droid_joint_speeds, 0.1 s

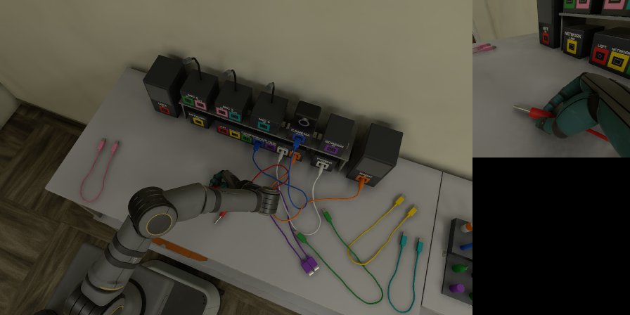R joints 12 54 -34 83 74 96 -82, 463 -102 11, -36 61 -71, 86 51 0, 3, tips 13 28 104, 13 50 105, 6 37 57. Torso joints 494. Base. Camera 162 -315 1000, 39 17 -91, 37 -93 -1

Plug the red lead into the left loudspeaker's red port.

[-0.01, -0.04, -0.01, 0.01, -0.02, 0.01, 0.03, 0.99, 0.004, 0.023, -0.007, -0.005, -0.011, 0.000, 0.000, 0.000, 0.000, 0.000, 0.000, 0.000, 0.00]
